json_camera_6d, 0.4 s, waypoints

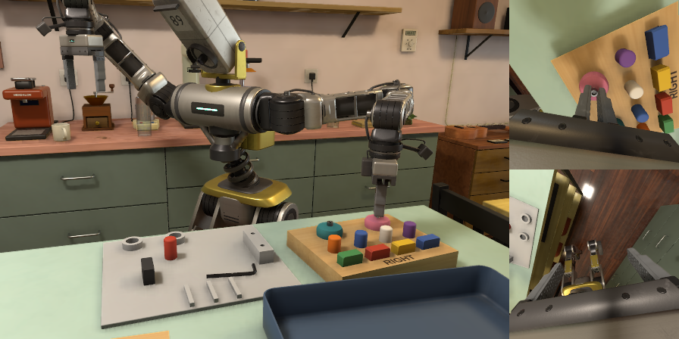R -424 -210 1051, -1 96 27, -83 -16 54, 110. L 274 88 925, -1 96 27, -23 26 -94, 12. Base. Camera 408, 1 -96 -27
{"right": {"position": [-0.424, -0.210, 1.051], "rotation": [-0.564, 0.218, -0.796, -0.826, -0.159, 0.541], "gripper": 0.110}, "left": {"position": [0.274, 0.088, 0.925], "rotation": [0.973, 0.074, -0.217, -0.229, 0.261, -0.938], "gripper": 0.012}, "base": [0.000, 0.000, 0.000]}

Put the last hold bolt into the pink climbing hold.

{"right": {"position": [-0.423, -0.211, 1.050], "rotation": [-0.564, 0.218, -0.797, -0.826, -0.159, 0.541], "gripper": 0.110}, "left": {"position": [0.273, 0.090, 0.926], "rotation": [0.466, 0.243, -0.851, -0.885, 0.117, -0.451], "gripper": 0.000}, "base": [0.000, 0.000, 0.000]}
